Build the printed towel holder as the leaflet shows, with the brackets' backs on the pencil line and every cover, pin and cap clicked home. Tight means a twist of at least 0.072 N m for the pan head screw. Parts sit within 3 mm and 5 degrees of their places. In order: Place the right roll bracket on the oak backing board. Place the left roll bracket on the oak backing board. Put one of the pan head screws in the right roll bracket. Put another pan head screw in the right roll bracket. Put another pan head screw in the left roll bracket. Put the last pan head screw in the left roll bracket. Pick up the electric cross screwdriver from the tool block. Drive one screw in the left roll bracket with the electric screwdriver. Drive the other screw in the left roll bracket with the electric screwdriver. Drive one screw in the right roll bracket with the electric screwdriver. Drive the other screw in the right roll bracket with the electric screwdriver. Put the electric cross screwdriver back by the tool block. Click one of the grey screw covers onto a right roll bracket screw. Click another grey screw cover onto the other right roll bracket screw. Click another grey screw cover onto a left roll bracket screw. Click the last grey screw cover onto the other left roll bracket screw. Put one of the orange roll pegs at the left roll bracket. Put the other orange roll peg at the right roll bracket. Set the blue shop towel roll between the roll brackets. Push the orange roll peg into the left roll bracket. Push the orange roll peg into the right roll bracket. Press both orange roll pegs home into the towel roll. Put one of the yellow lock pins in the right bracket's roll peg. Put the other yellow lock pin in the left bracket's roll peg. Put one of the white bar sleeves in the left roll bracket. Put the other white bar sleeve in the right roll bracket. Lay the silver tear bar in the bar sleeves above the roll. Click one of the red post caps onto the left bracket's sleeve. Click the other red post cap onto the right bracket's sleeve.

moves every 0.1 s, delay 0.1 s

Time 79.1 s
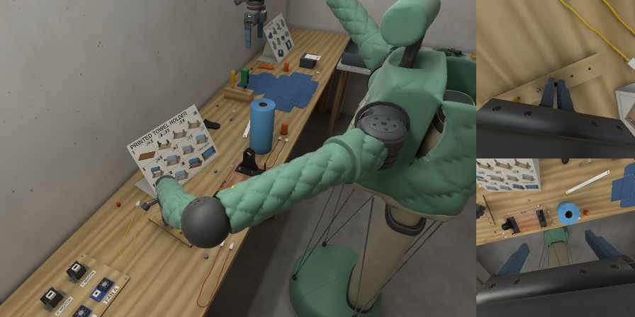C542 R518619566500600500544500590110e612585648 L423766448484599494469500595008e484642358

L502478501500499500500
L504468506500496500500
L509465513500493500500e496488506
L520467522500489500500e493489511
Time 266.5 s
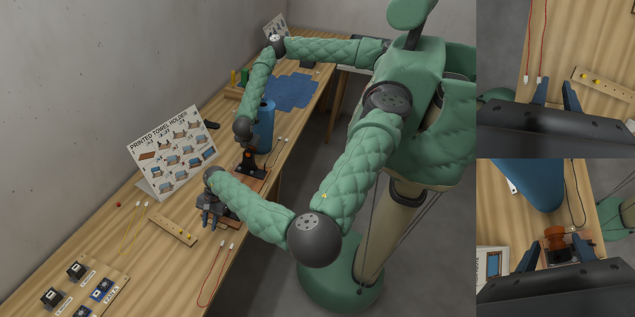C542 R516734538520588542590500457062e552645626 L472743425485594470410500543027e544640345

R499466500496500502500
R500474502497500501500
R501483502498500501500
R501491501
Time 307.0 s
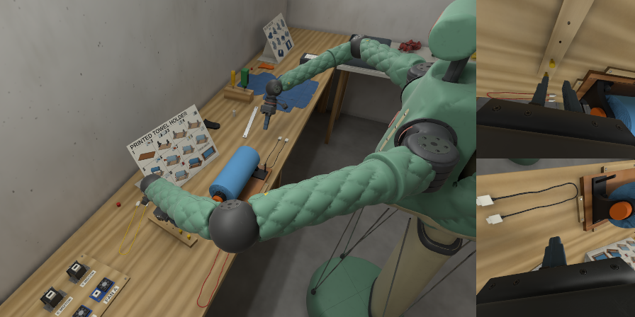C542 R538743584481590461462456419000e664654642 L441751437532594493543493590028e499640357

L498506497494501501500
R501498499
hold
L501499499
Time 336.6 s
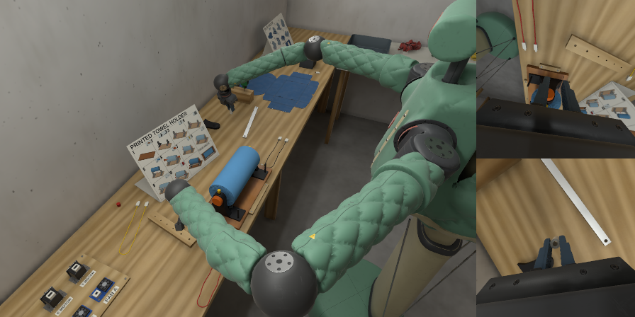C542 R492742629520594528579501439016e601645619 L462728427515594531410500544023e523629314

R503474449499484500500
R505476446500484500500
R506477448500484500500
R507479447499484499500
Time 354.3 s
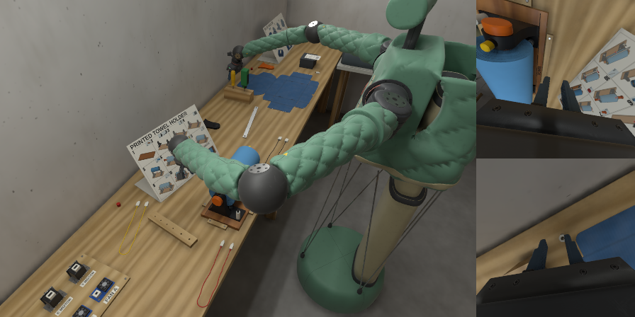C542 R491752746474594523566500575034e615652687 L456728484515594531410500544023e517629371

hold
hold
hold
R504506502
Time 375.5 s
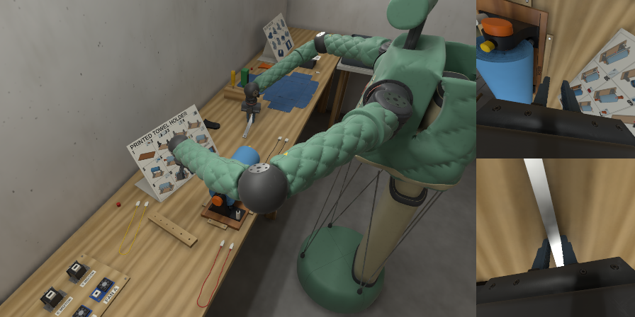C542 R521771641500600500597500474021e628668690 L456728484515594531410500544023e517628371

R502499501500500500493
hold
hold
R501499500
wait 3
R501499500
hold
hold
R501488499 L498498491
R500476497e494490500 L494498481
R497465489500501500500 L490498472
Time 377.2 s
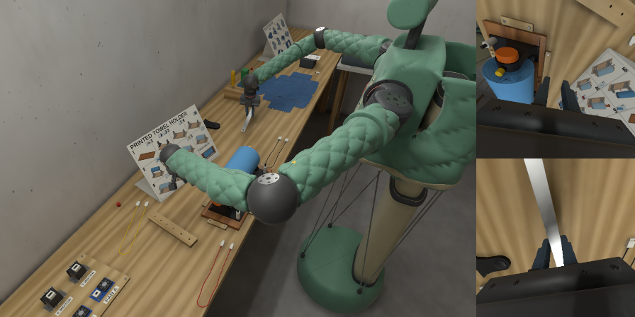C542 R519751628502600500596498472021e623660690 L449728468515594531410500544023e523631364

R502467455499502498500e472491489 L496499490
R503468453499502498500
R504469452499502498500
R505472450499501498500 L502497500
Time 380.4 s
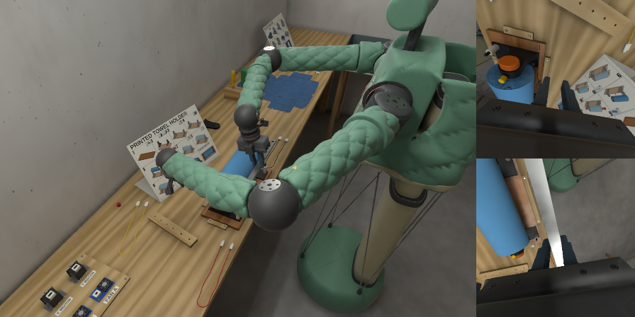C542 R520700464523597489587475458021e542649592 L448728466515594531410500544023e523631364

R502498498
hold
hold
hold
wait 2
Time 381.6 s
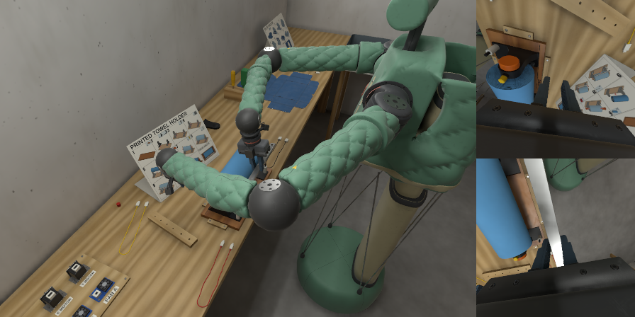C542 R519709469516598492589483457021e542650596 L448728466515594531410500544023e524631364

R499547532506500513500
R499548531506501513500
R499544528505501511500
R499541526505500510500
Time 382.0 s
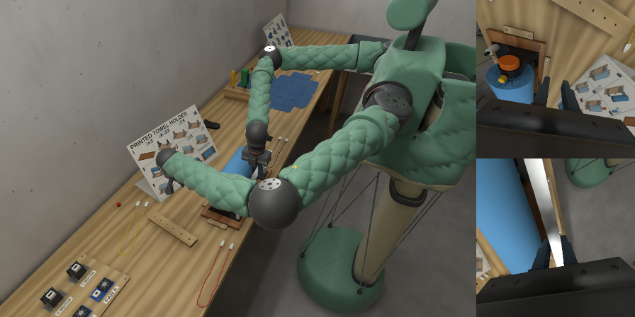C542 R518730481498600500590502456021e545653603 L448728466515594531410500544023e524631363

R499536521504500508500
R498531515503500506500
R497525509
R497520505
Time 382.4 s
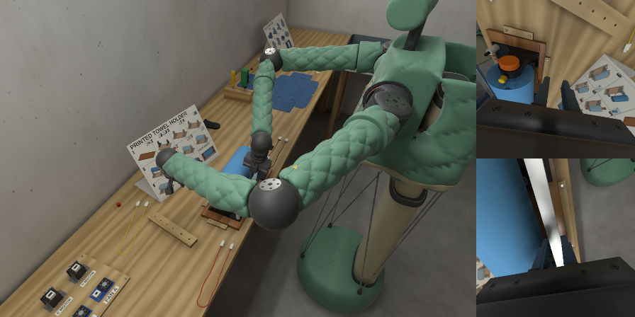C542 R517744488489599505589512456021e546657606 L448728466515594531410500544023e524631363

R499515502
R500509501
R501507501
R501507501500500501500
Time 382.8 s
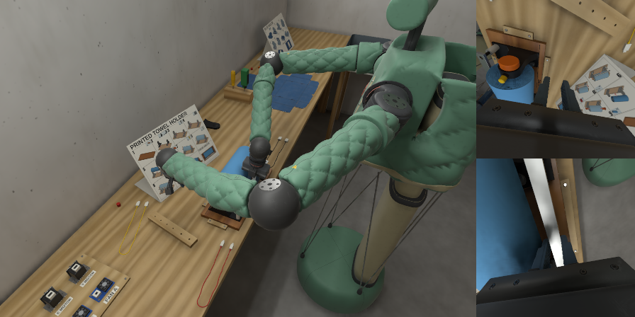C542 R516750489490599505589511456021e546660605 L448728466515594531410500544023e524631363

R502507500501500503500
R501507500502500504500
R501506501502500504500
R501504500502500504500
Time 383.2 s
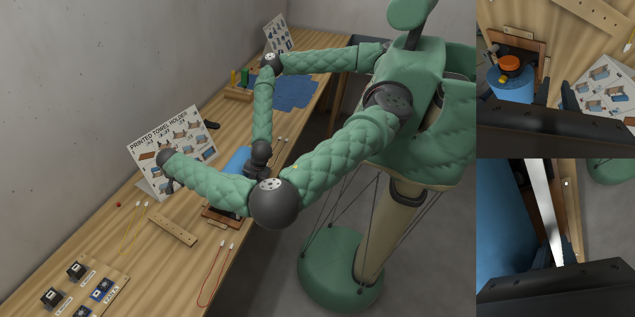C542 R516753489485599506589516456021e546661604 L448728466515594531410500544023e524631364

hold
hold
hold
hold
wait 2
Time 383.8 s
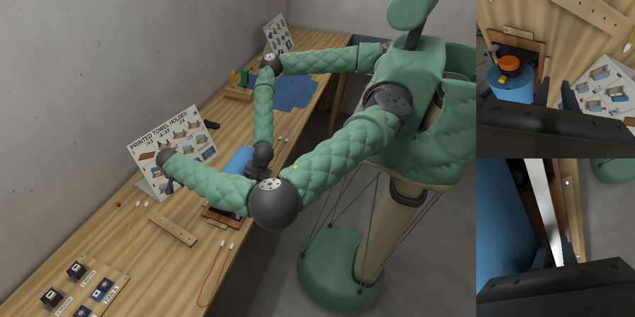C542 R516754489483598508588518457021e546661603 L448728466515594531410500544023e524631364

hold
hold
R501499501500500500510
R501499501500500500508
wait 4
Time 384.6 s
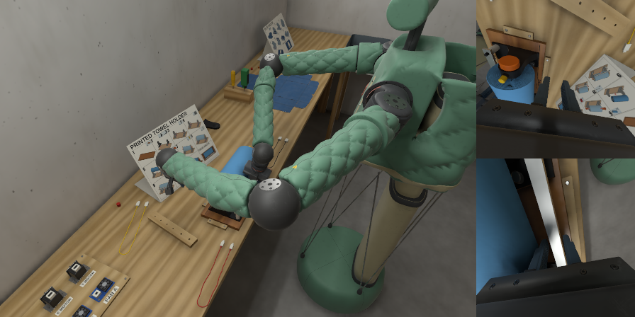C542 R516754489484598508588518457029e546661603 L448728466515594531410500544023e524631364

hold
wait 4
R502498501
hold
hold
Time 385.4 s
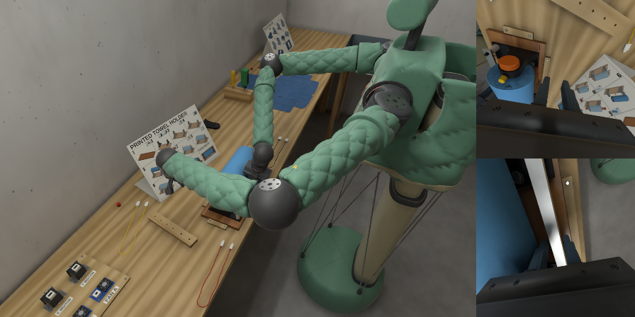C542 R516754489483598508588518457029e546661603 L448728466515594531410500544023e524631364

hold
R504491499 L490497503500495500500
R508483497 L477496506500490500500e483496519
R516475495 L463498508500486500500
R525473494 L456499509500483500509
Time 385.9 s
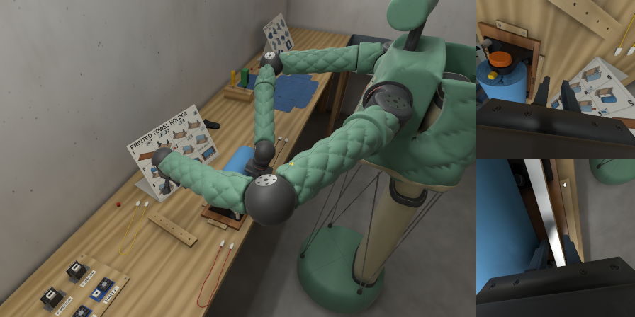C542 R519749488483598508588518457029e545658603 L439727468512594533405500533023e519630368

R536475498 L452502508501481500500
R544484506 L453504507501481501500
R545492513 L453506506500480501500e474503535
R542499516 L453506507500480501500
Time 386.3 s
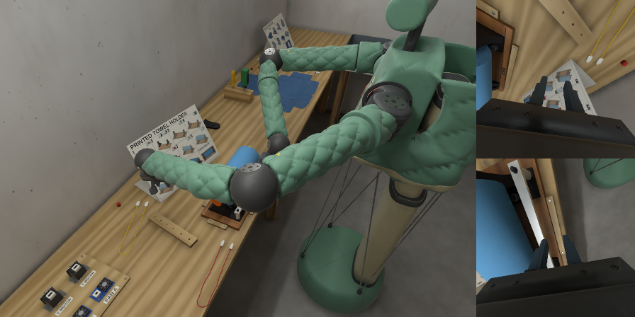C542 R535741489483598508588519457029e546655607 L418730470502594535400501505032e511630379

R535503516500500500500 L452508506500481501500
R528505513 L452511505500481501500
R520503510 L452512504501480501500
R513501507 L454513503501480501500
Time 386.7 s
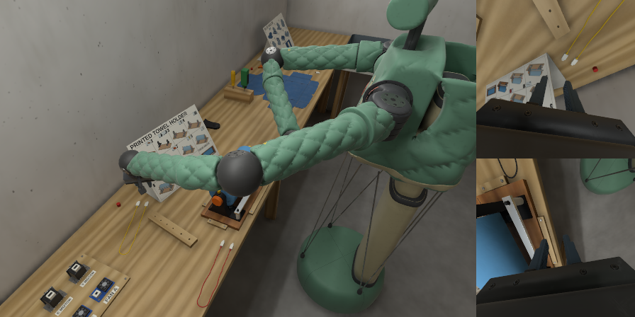C542 R547743495483598507588519457029e548657611 L398735473492593535402500478032e503632392

R508500503 L454515502500480501500
L454516503500480501500
L456518503500480501500
L458521503500481501500
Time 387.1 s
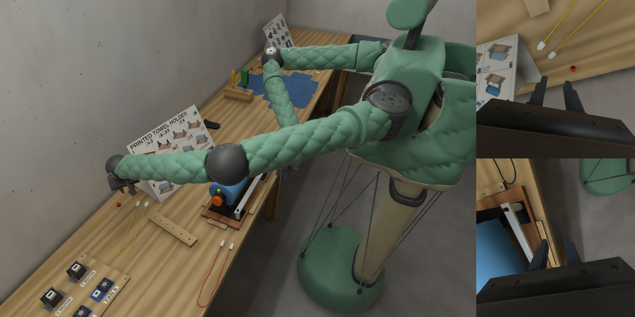C542 R549744495483598508588519457029e548657612 L378742474483593532413501451032e495639408

L464524502500481501500
L472527500500482501500
L482527498500484501500
L492524497500488501500
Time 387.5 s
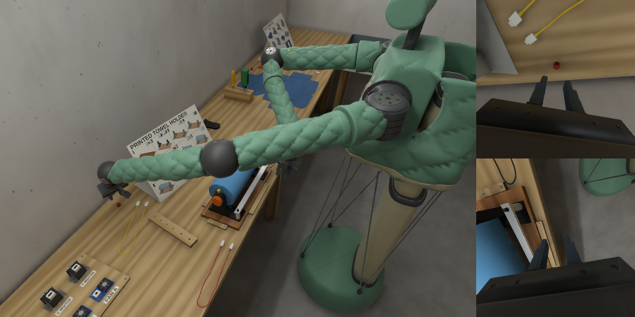C542 R549744496483598508588519457029e548657612 L365754474475593527427501431032e491650424

L499517497500491501500
L502511499500494501500
L502503499
L502499500499499501500
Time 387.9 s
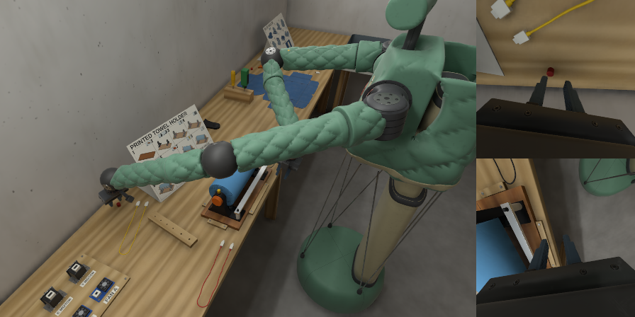C542 R549743495483598508588519457029e548657612 L364761473472593525434501425032e490653426

hold
hold
hold
hold
hold
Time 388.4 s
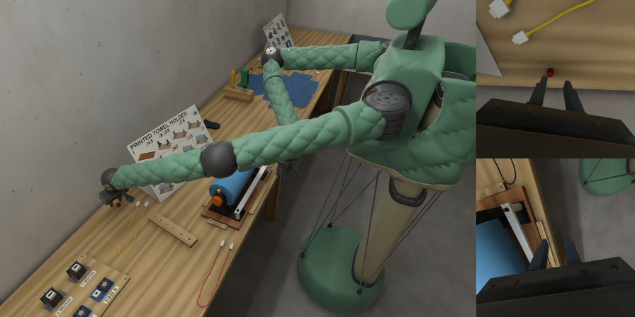C542 R549744495483598508588519457029e548657612 L364761473472593525434500425032e490653426

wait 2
L502503508
L501509514
L502513515500500500500
L502512509
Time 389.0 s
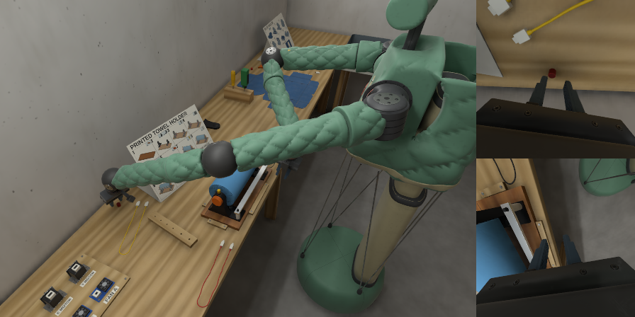C542 R549743495483598508588519457029e548657612 L363764477472593525434500425032e490657431

L502510505
L503507502
L503503500
L503498500
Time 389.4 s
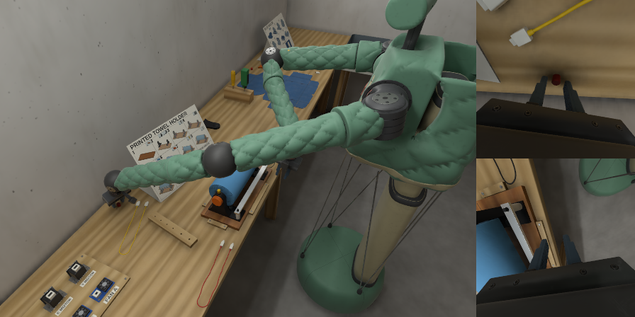C542 R549744495483598508588519457029e548657612 L363769478472593525434501425032e490661434

hold
L503495501500500500468
hold
hold
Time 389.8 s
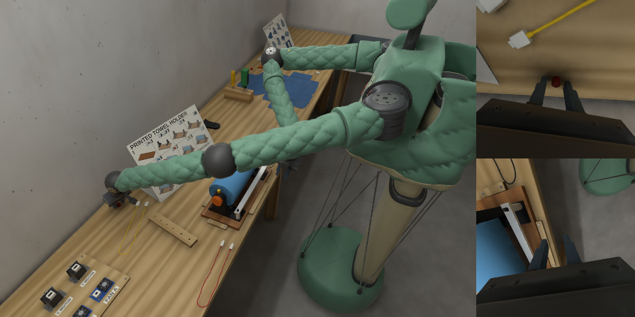C542 R549743495483598508588519457029e548657612 L363769478472593525434501425032e490661434

hold
hold
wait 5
L502496501
hold
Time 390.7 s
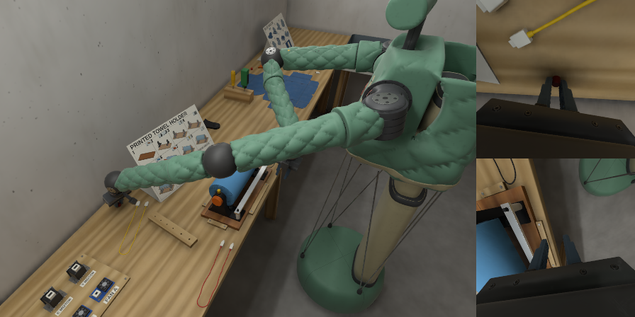C542 R549743495483598508588519457029e548657612 L363769478472593525434501425016e490661434

hold
hold
L507487500499501501500
L514478497499502501500e498487495
L526470492500504500500e502474476
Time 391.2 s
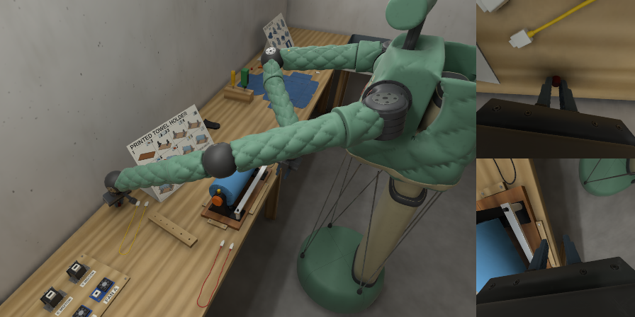C542 R548744496483598508588518457029e548657612 L364767478472593525434500425016e490655429

L540469489500507500500e507471461
L550470484500509500500
L553473483500509499500
L552475482500509499500
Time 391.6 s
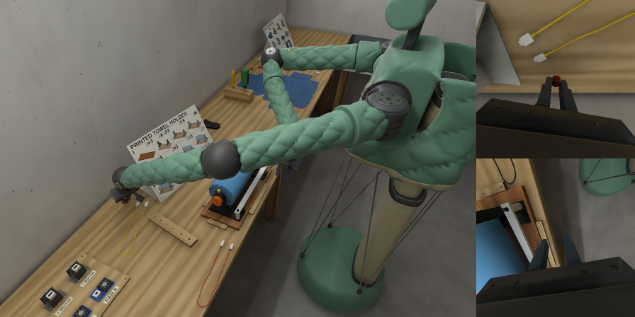C542 R549743495483598508588519457029e548657612 L381756473474592528427499432016e496638406

L553477482500509499500e522489454
L553478483500509499500e525499453
L556478482500509499500e528506451
L556479482500509500500e530509453
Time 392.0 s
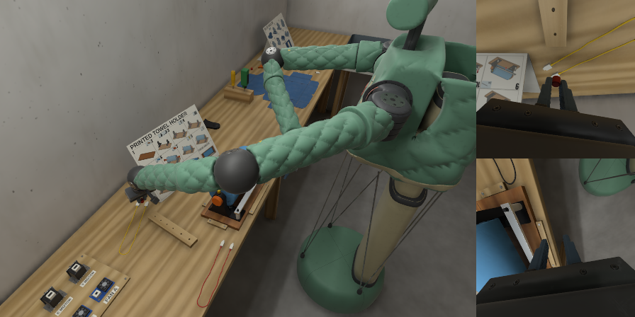C542 R549744496483598508588518457029e548657612 L402748465478592531419500442016e508632383

L555480483500509500500
L557482483500510499500e531509461
L557482485500510499500e534511462
L557484485500509499500
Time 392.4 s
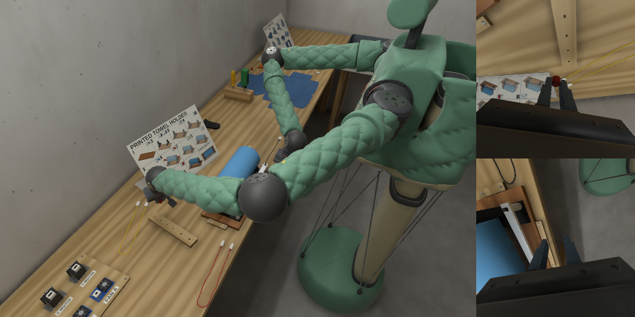C542 R549744495483598508588519457029e548657612 L424740458482592533412500453016e524634363

L558485486500509500500
L558486487500509500500
L559489488500509499500
L559491490500509499500
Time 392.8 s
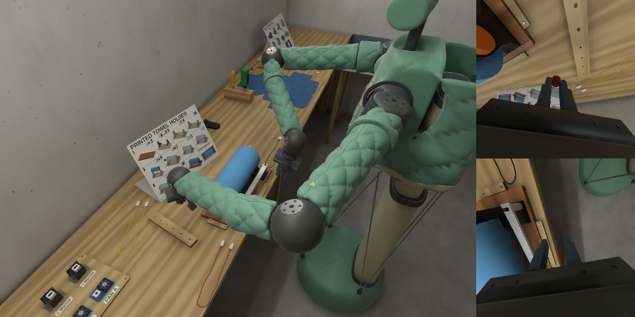C542 R549743495483598508588519457029e548657612 L448735452486592535407499464016e542638347

L560494491500509499500
L561497494500510500500
L559500498500509500500
L559505503500509499500
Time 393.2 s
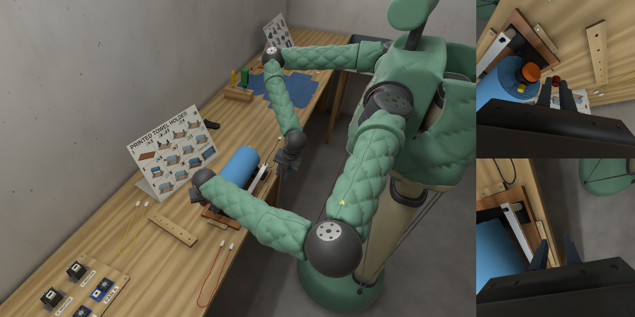C542 R549743495483598508588519457029e548657612 L472733449491592537403499477016e558641337

L557511507499509499500
L548514511500508500500
L537516513500506500500
L527515512500504499500
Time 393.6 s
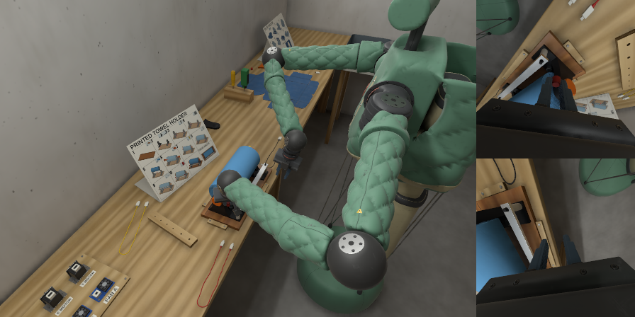C542 R549743495483598508588519457029e548657613 L494738452495593538401499488016e564642335

L519512509500503499500
L511510505500502500500
L506508502
L503504501
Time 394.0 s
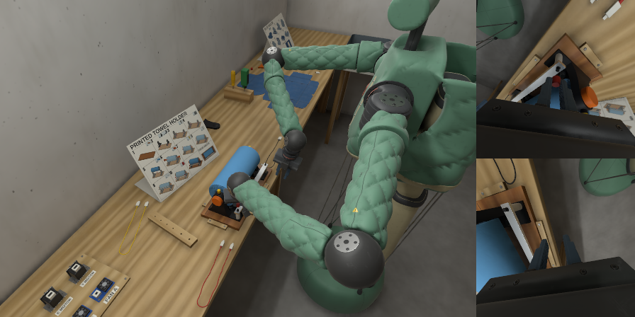C542 R549744495483598508588518457029e548657612 L500744455497593538400500492016e562642336

hold
L501499501
hold
hold
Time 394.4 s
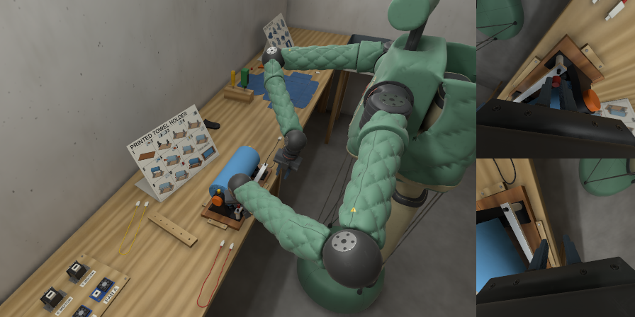C542 R549743495483598508588519457029e548657612 L500745455497593538400500492016e561642336

hold
hold
L502499500
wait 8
L500502500
L498506500
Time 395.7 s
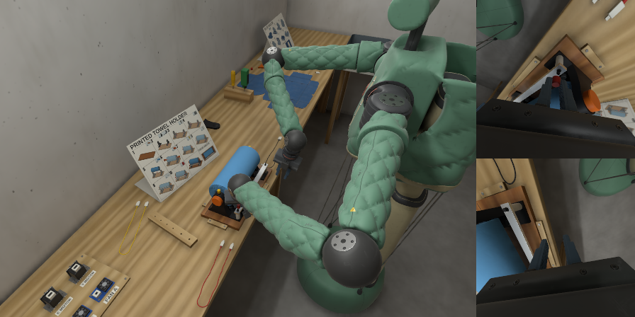C542 R549743495483598508588519457029e548657612 L500745455497593538400500492016e561642336

L499508500
L500507501
L502506501
L502506501
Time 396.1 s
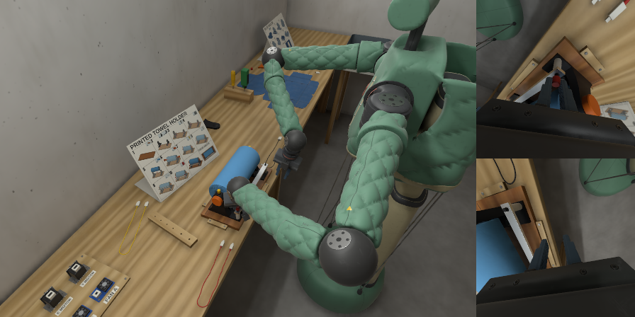C542 R549743495483598508588519457029e548657612 L499749455498593537400500492016e559642337

L501508501
L501507502
L501508502
L501510502
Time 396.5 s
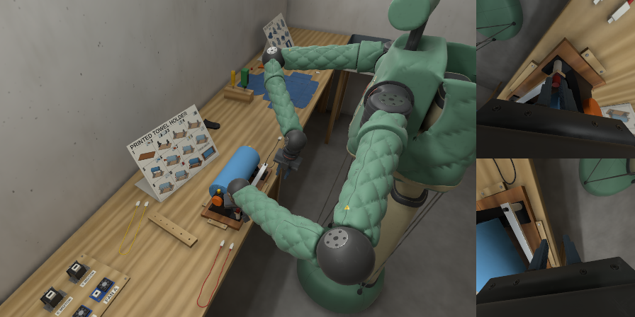C542 R549743495483598508588519457029e548657612 L499750455497593538400500492016e558642337

hold
hold
hold
hold
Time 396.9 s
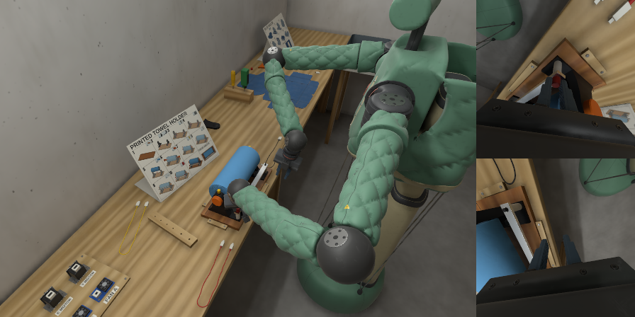C542 R549744495483598508588519457029e548657612 L499751455497593538400500492016e557642338

L501507502
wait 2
L501504502
L501501501
L501498501
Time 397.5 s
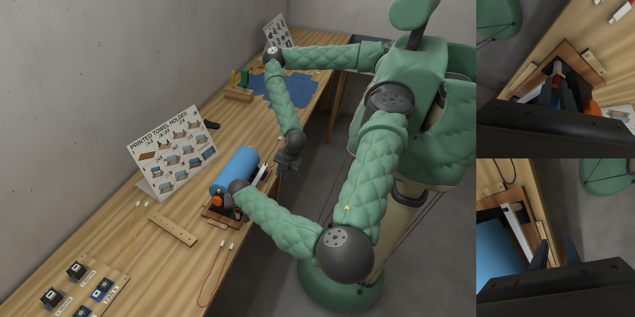C542 R549744495483598508588518457029e548657612 L499751455497593538400500492016e558642338

L501496500
hold
hold
L501496501500500501511
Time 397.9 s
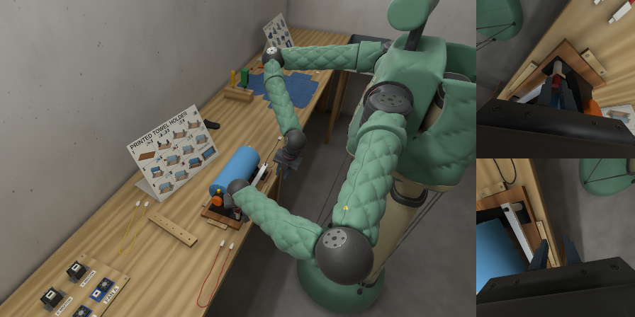C542 R548743496483598508588518457029e548657613 L499751455497593538400500492016e558642337

hold
hold
L502498500
hold
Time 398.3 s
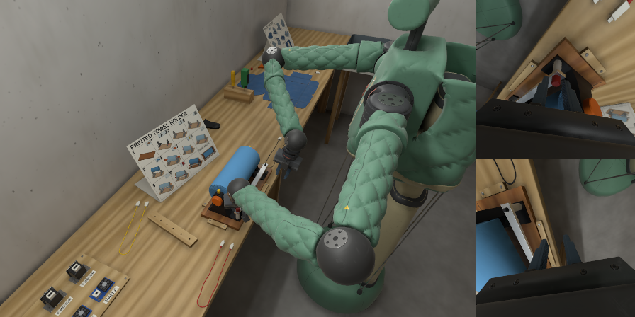C542 R549743495483598508588519457029e548657612 L499750455497593538400500492027e558642337

L502491500
L502481500
L502469500
L502460501
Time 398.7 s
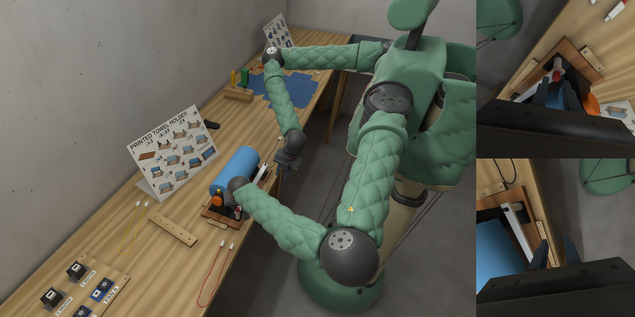C542 R549744495483598508588518457029e548657612 L499744455497593538400500492027e562642335

L502454501
L501450501
L501452501
L501455501
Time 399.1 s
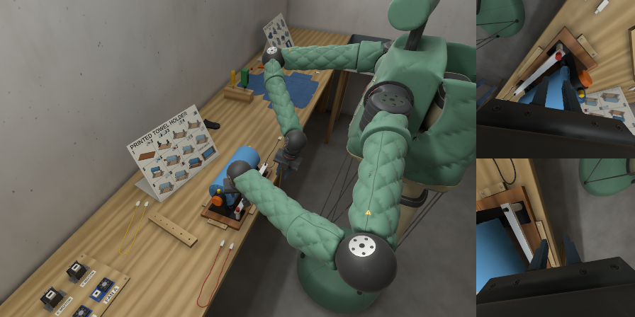C542 R549743495483598508588519457029e548657612 L499724455497593538400500492027e569641332

L501460501
L502466501
L502476501
L501483500
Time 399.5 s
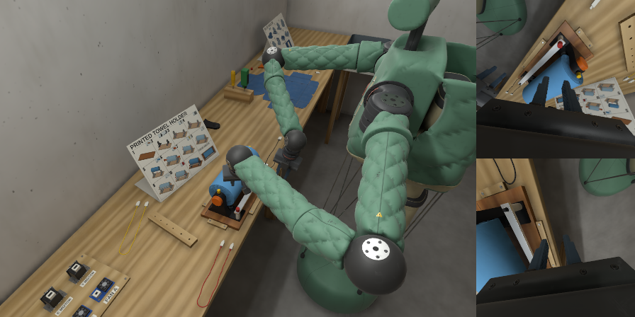C542 R549743495483598508588519457029e548657612 L499710455497593538400500492027e572641331

L501490500
hold
L502498501
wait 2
B502495500
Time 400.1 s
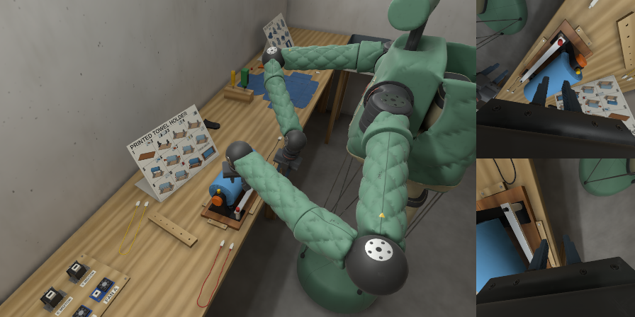C542 R549743495483598508588519457029e548657612 L499708455497593538400500492027e572641331

B505485500
B509472500
B513459500
L503497507499500500500 B516449500
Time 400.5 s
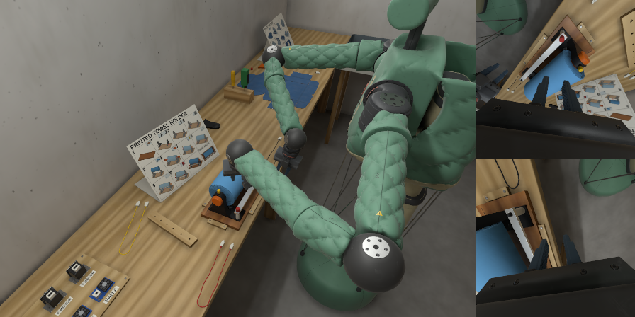C542 R550744503483598508588519457029e550657625 L500709462497592538400500492027e572641342

B518442500
L502498501 B519439500
B519441499
B517445499
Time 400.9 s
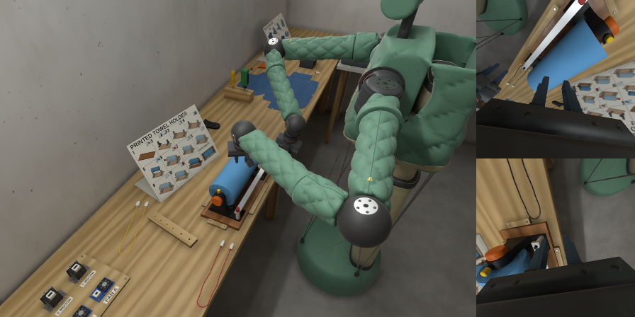C542 R554743530483598507588518457029e554657649 L504708489497593537400500492027e576641367

B515453499
B512464500
B507479500
hold
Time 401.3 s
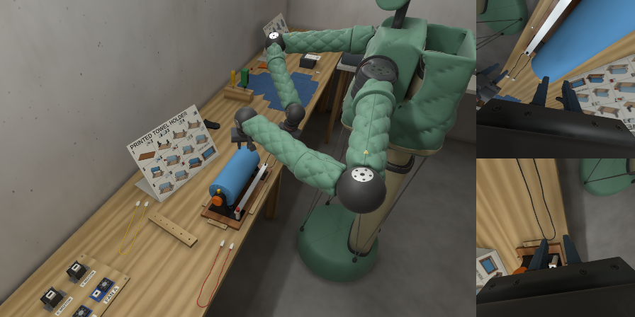C542 R556743547483598507588518457029e555657664 L507708507497593537400500492027e580641383

hold
hold
hold
hold
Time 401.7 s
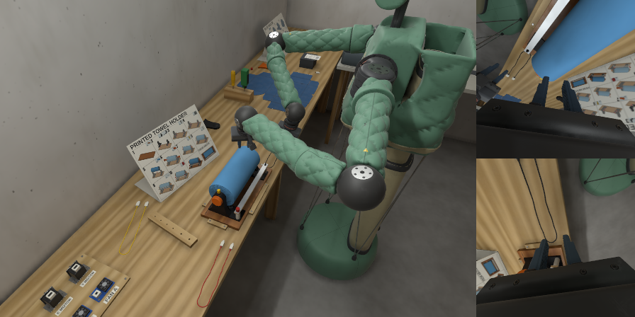C542 R556744547483598508588519457029e556657664 L507709506497592538400500492027e579641383

R500499519500499500500 L502497505
R498499532501498499500
R496499545501498498500
R494499552502497498503
